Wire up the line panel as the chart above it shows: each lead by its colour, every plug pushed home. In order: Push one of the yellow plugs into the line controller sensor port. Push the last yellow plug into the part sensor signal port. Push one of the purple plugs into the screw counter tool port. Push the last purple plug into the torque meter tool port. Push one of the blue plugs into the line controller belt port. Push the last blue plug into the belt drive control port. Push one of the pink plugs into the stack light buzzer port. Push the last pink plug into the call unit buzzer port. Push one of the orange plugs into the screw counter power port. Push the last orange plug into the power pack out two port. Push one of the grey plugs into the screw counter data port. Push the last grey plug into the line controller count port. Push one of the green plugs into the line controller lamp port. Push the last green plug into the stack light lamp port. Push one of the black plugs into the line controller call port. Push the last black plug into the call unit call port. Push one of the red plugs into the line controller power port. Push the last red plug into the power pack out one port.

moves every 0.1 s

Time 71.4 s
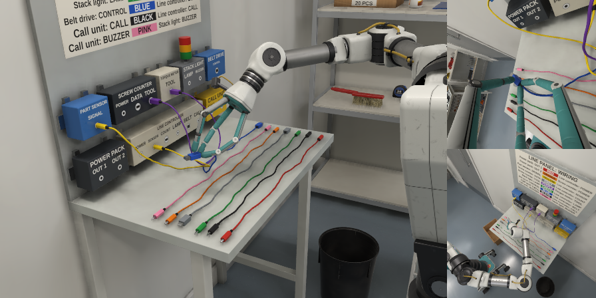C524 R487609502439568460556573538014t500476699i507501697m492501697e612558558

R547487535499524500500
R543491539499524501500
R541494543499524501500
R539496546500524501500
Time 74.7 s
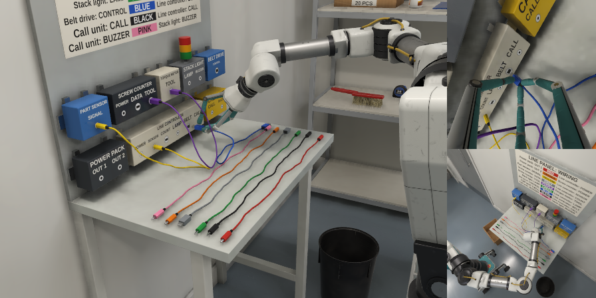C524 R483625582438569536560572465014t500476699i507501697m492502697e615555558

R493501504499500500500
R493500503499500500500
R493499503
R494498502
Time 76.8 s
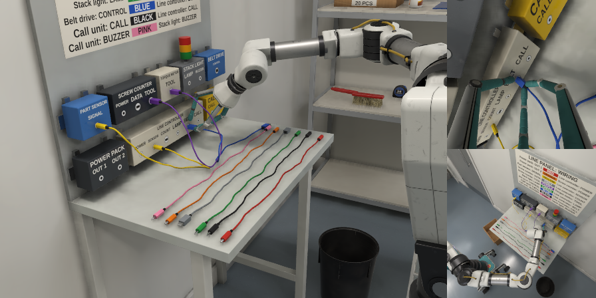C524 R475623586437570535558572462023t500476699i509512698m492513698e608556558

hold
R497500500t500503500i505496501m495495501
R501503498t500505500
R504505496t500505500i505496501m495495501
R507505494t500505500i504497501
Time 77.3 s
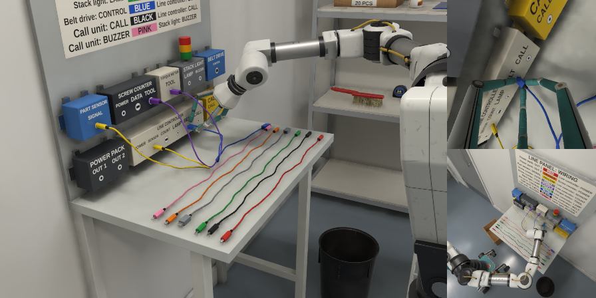C524 R475624586436569535557573462021t500480699i513509699m488509699e609556558

R508504494t500502499i499498499m501497499
R508500494t500507498i490494497m510494497
R507493495t500508497i488493496m511493496
R508486494t500499501i501501501m498501501e508493499
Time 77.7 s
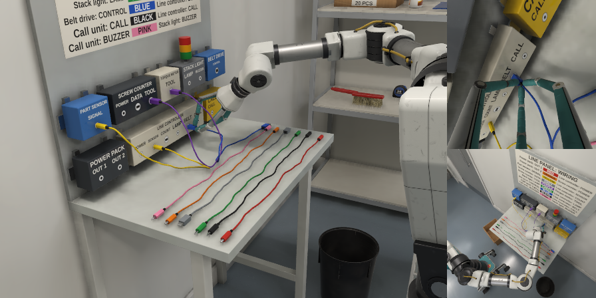C524 R477625585436568535557573462009t500487698i508505697m492504698e611557558

R514479490t500496502i506504502m493505502
R523477484i507504503m492505503
R533481477i503502501m497502501
R541485472
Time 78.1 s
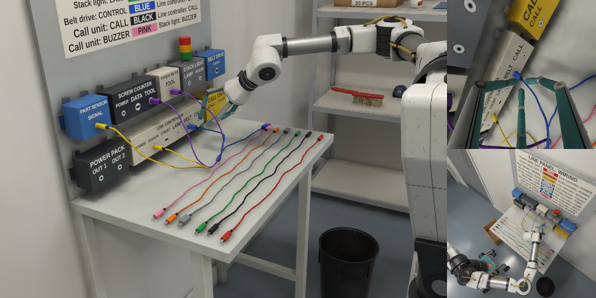C524 R483619582436568535557573462020t500484699i514508700m486508700e619554558

R549487467501501500500i499500500
R555490463501502500500t500501500
R558491460502505500500
R558492461503507501500e548500488
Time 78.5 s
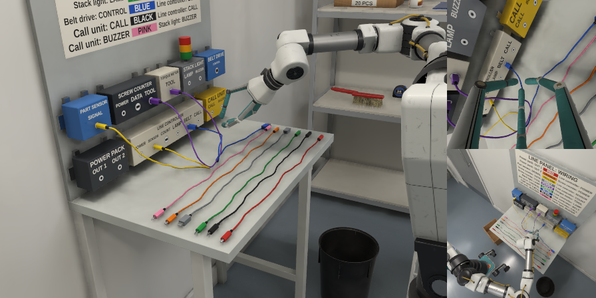C524 R502615571436567538556574462018t500485699i513508700m486508700e636554556

R556492467504512501500
R552493476504516500500
R540495492502521500500
R528497507501523499500
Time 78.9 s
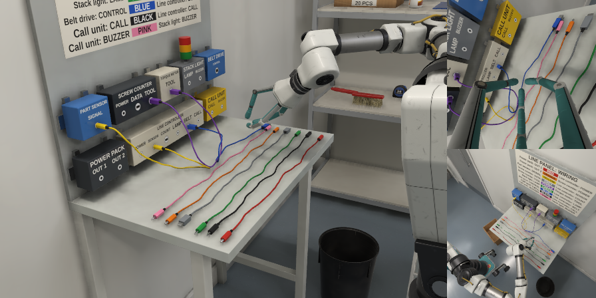C524 R520613564443565550548576457018t500485699i513508700m486508700e646554554

R519499518499525499500
R515500523499525499500
R514500524499525500500
R514500524499525500500
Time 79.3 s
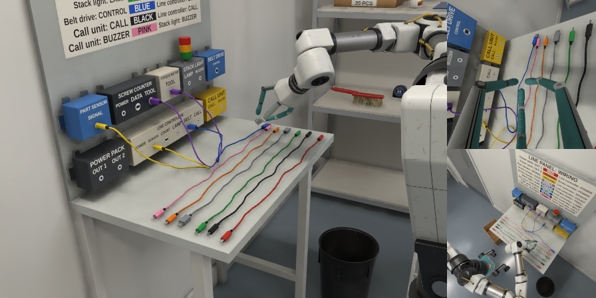C524 R527613572459566563534576444018t500485699i513508700m486508700e640553556

R514500524499526500500e477496506
R513499524500526500500e476495506
R513499525500525500500
R513499525500525500500
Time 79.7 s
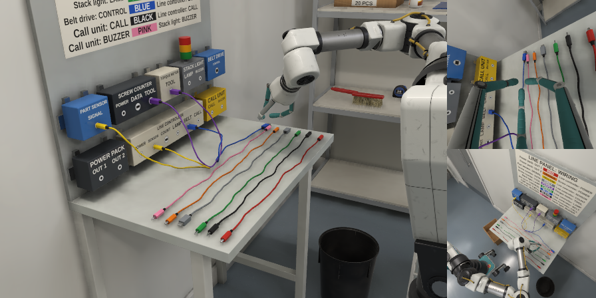C524 R533614582479566572516575436018t500485699i513508700m486508700e632552557

R512499526499525500500
R511500526499525500500
R510500526499525501500
R508499527500525501500
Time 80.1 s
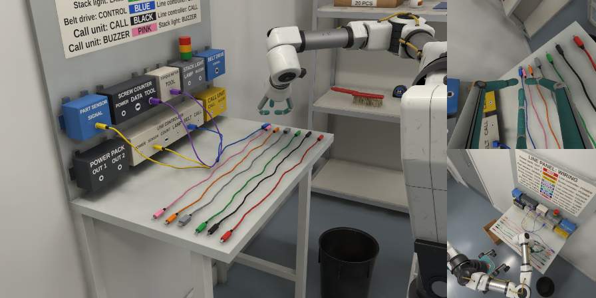C524 R537614590497567574499574433018t500485699i513508700m486508700e624552558

R505499527500525501500
R502500528500525500500
R496502529500525500500e459500500
R489506529501524500500
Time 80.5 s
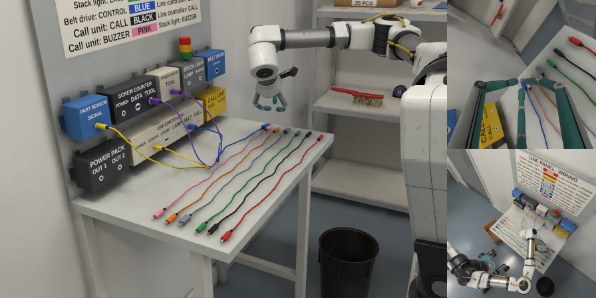C524 R540615601521568570477573436018t500485699i513508700m486508700e613553558

R481517528502522499500
R476529524502519497500
R476536517502514496500
R479537510502510496500
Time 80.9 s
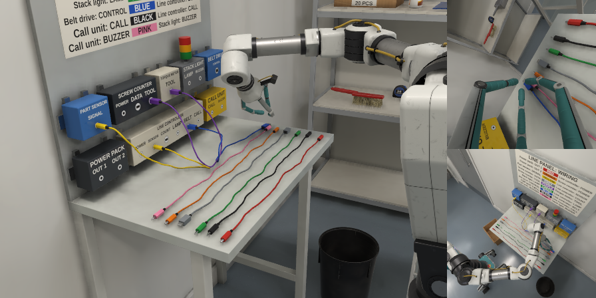C524 R533623609539566564465575444018t500485699i513508700m486508700e593556555

R485532503
R491525499
R496516498501500500500
hold
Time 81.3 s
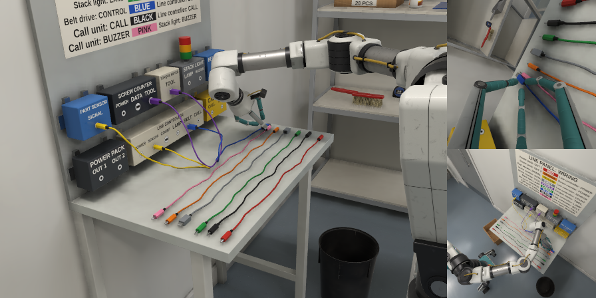C524 R529633610544564563464577447018t500485699i513508700m486508700e584562552

hold
hold
hold
Rt500491500
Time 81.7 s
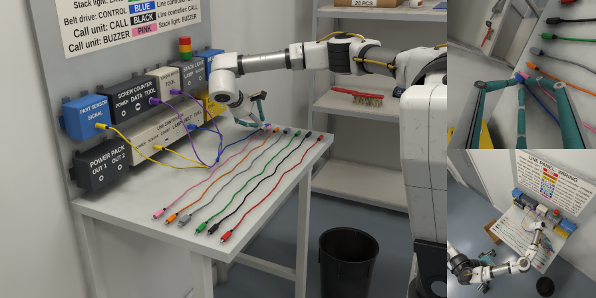C524 R529633610543564563464577447018t500485699i513508700m486508700e584562552

hold
R500498498
Rt500498500
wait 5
R504497504497500502500
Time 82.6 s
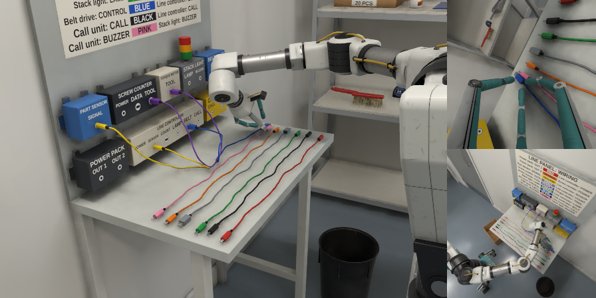C524 R529633610543564563464577447025t500476699i513508700m486508700e584562552

R507498509493500505500
R509502512492501506500
R507508509494500505500
R504512505496500503500
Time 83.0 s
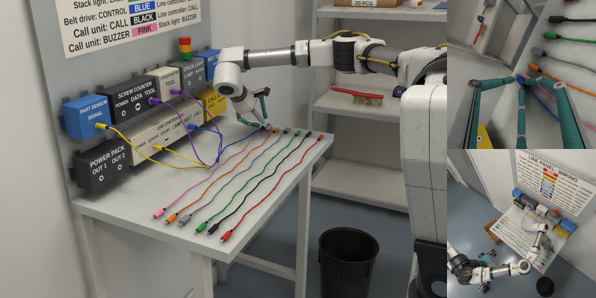C524 R531635613540571558460570442024t500476699i512507699m486508700e588562554

R502511502i502500500
R501507500
Rm500501500
Ri502503501m500503501
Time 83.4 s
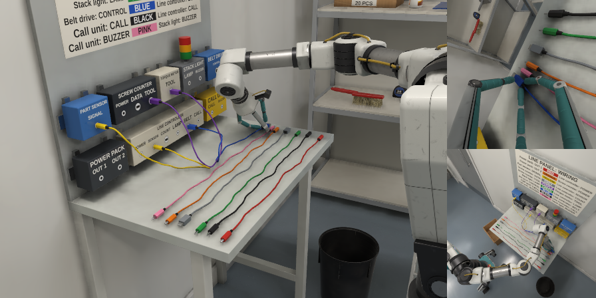C524 R531637613539573557459569440023t500476699i513506699m487506699e589563554

Ri502505502m499505502
Ri502508503m499508503
Ri502510503m499510503
Ri481494493m519493493
R501503499
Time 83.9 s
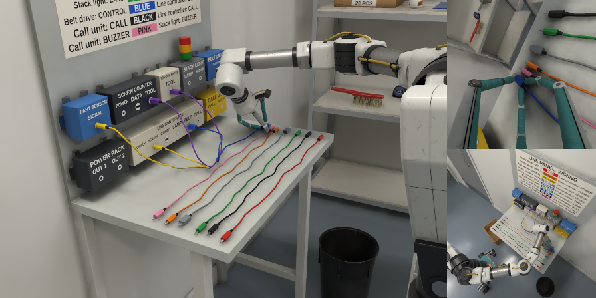C524 R531637613539573557459569440018t500476699i509506699m491506699e589563554

Ri487495495m513495495
Ri489501497m512501496
Rm512502497
hold
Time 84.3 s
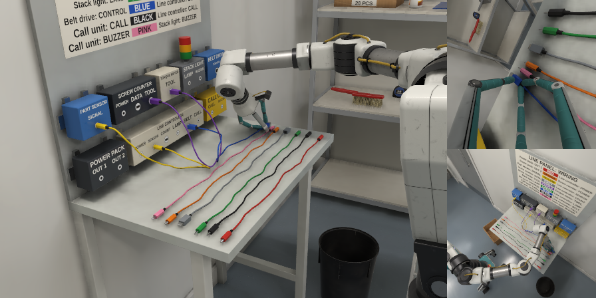C524 R531638614539573556459569440014t500476699i508503697m493503698e589564554

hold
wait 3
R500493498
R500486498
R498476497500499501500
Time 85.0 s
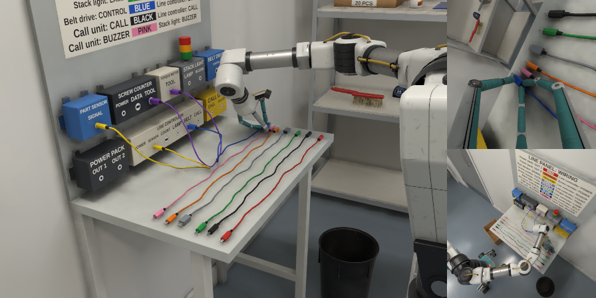C524 R531637613539573556459569440015t500476699i508505698m493504698e589563554

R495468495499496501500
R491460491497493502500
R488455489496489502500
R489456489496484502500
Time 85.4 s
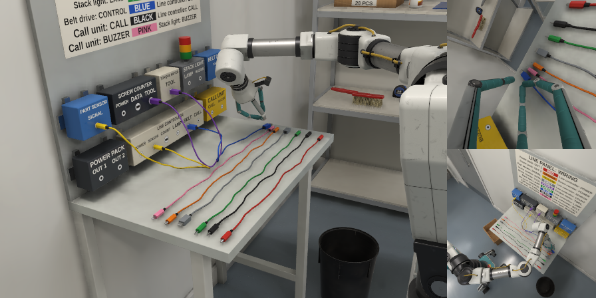C524 R529625611534575557462566435012t500476699i505505697m496505697e592558555

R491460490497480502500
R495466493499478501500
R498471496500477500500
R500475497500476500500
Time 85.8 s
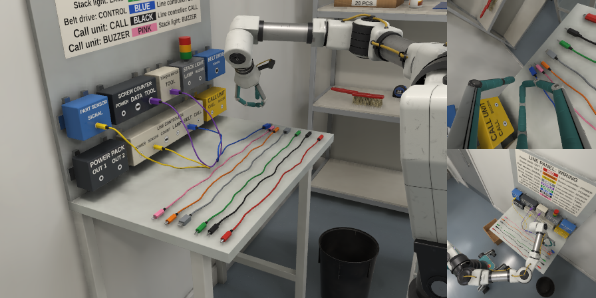C524 R525614609518577562478564427012t500476699i505505697m496505697e601552557

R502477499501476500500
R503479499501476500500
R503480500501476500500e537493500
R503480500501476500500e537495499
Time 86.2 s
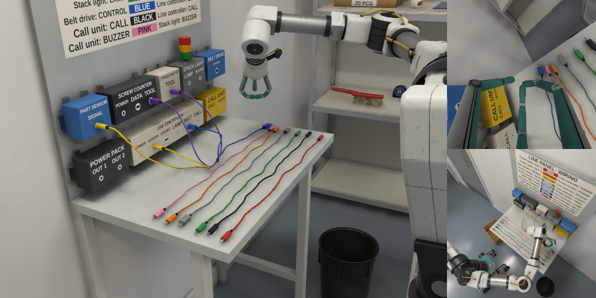C524 R525607610501576565499565424012t500476699i505505697m496505697e614550558

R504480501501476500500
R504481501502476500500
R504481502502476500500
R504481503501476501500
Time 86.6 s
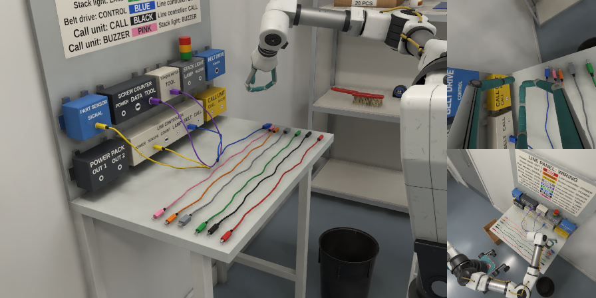C524 R525601611483575564520566428012t500476699i505505697m496505697e626550558

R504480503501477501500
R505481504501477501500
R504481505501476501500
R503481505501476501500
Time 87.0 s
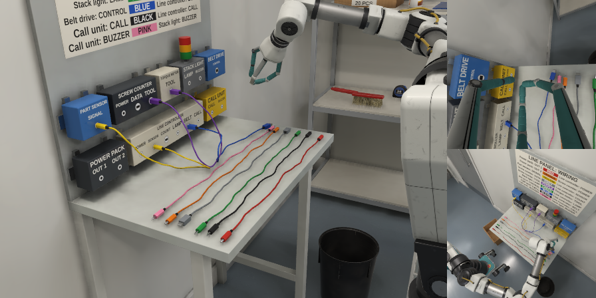C524 R525595612466574557539567436012t500476699i505505697m496505697e637551556

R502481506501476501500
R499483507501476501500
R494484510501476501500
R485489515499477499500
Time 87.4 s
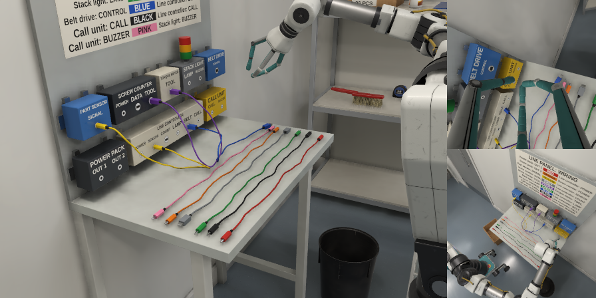C524 R523590614451574546554567450012t500476699i505505697m496505697e643552555

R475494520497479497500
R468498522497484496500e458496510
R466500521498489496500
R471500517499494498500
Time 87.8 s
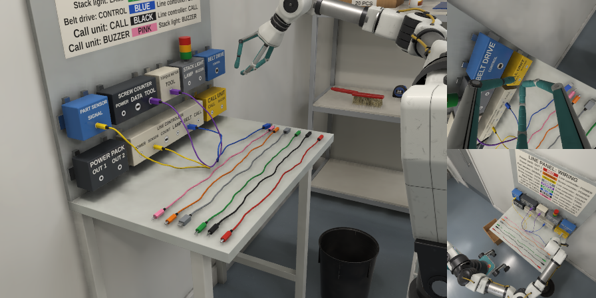C524 R515589619446577533565564459012t500476699i505505697m496505697e631551557

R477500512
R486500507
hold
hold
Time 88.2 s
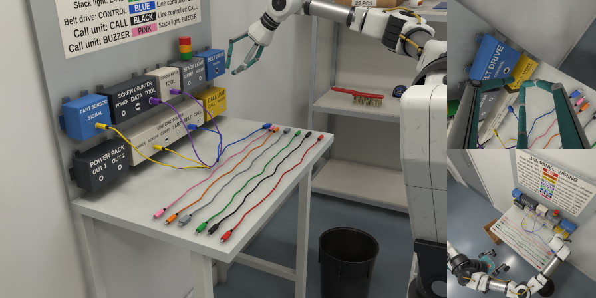C524 R507590624446578531568562461012t500476699i505505697m496505697e623550558

hold
hold
R506496495t500503500i508503502m490503502
R512493491t500505500
R520489486t500505500
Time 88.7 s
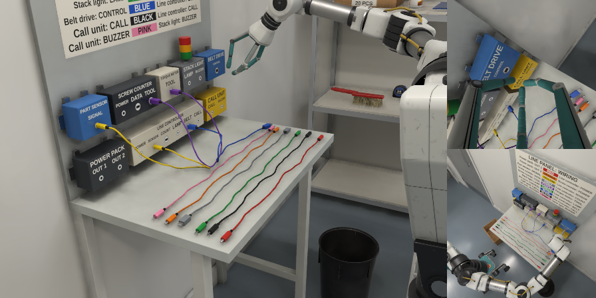C524 R509589623446578531567563461018t500479699i510507698m489507699e625550558

R526485482t500505500i503501501
R533481478t500501500i500499500m501499500
R537478475500501500500t500505498i493496498m507496498
R535481475500507500500t500502500i501500500m500500501
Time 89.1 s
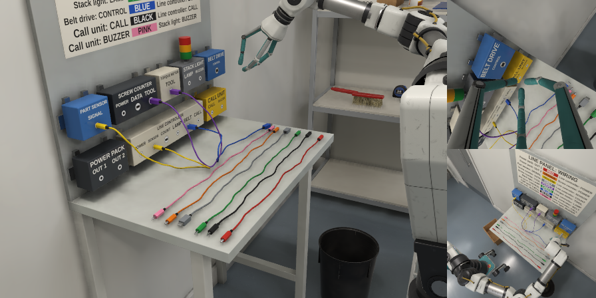C524 R519584617445578532567563461015t500483699i511506699m489506699e636550556

R529489478500514500500t500504499i497498499m503499499
R518501484500519500500t500499501i504502501m496502501
R509510490501522501500t500499501
R503515493501523501500i503502501
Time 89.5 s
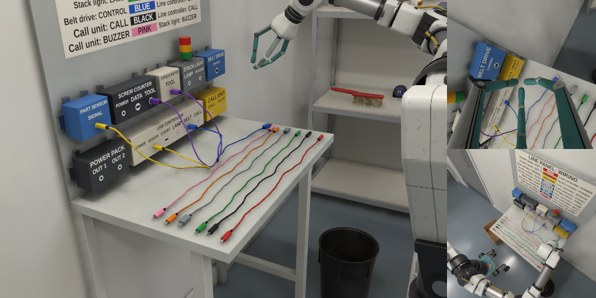C524 R527583613452577542558564450016t500485699i512507699m488507699e643550554

R501517495501524501500
R500517495501524500500
R500518496501524500500e482496505
R500518496501524500500e479496505
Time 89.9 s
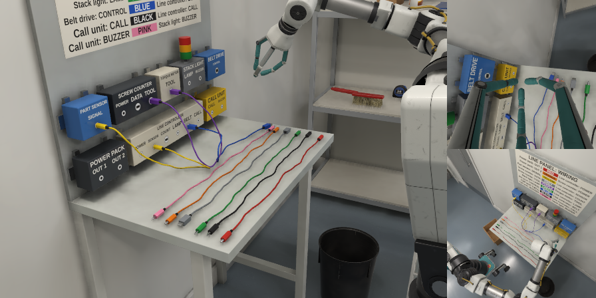C524 R528589612465576554542565436018t500485700i513507699m487507699e640550555

R500517497502524501500e477496505
R500517497502525501500
R499518496502525500500
R499518497501524500500
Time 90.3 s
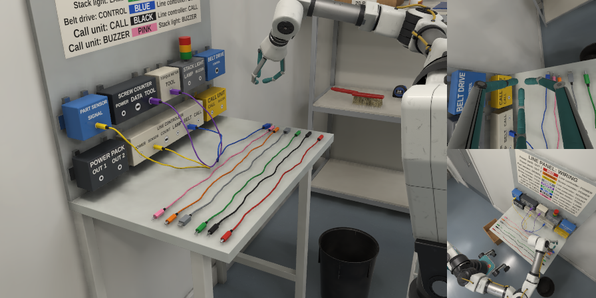C524 R529596613481575563522566428018t500485700i513507699m487507699e632548557

R499518497501524500500
R500518498502524500500
R499518497502524500500
R498518498502524499500
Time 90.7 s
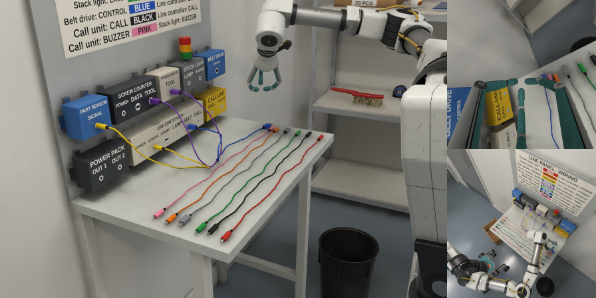C524 R530601613496574567504567426018t500485700i513507699m487507699e620549558

R499517498501524499500
R499517498501525499500
R499518498502524500500
R499519499502524499500e459506497
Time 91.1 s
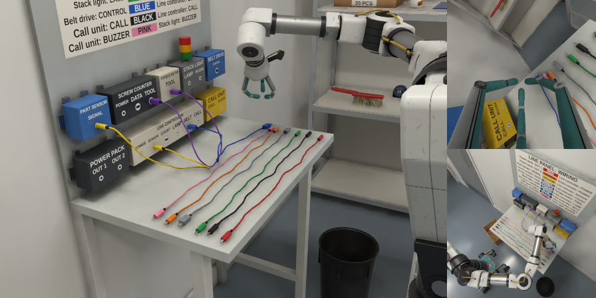C524 R531608612516573566483568429018t500485700i513507699m487507699e607550557

R499522499503524499500
R498530498505522497500
R497539497507520496500
R497544496507515496500
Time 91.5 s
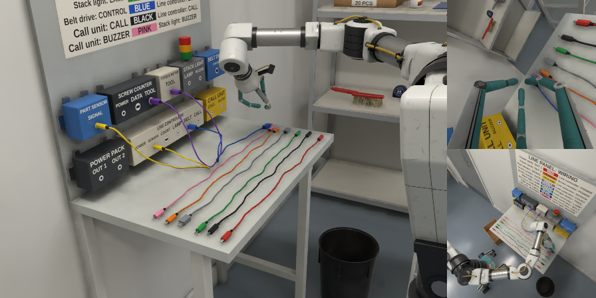C524 R532618612537570562465572440018t500485700i513507699m487507699e593554555

R497542495506510496500
R496534495505505497500
R497526494
R498516496501501500500
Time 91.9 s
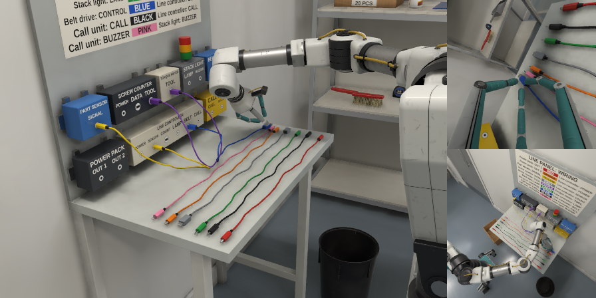C524 R531631611545564562463577448018t500485700i513507699m487507699e584561552

R499507497
hold
hold
hold
Rt500491500
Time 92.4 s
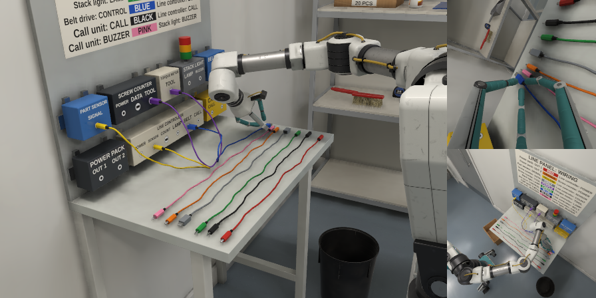C524 R531633610545564562462576448018t500485700i513507699m487507699e584562552

hold
hold
hold
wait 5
R503497504497500503500
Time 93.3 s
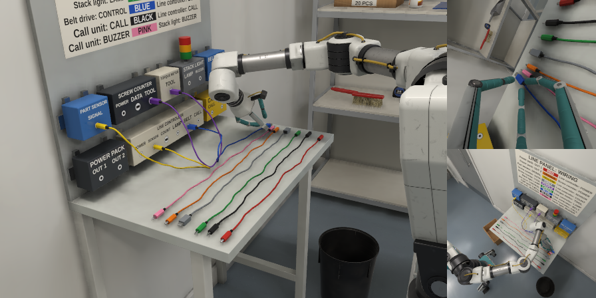C524 R531633610545565562462576448024t500476700i513507699m487507699e584562552

R506498509494500505500
R507503512493500506500
R506509509494500505500
R504512505
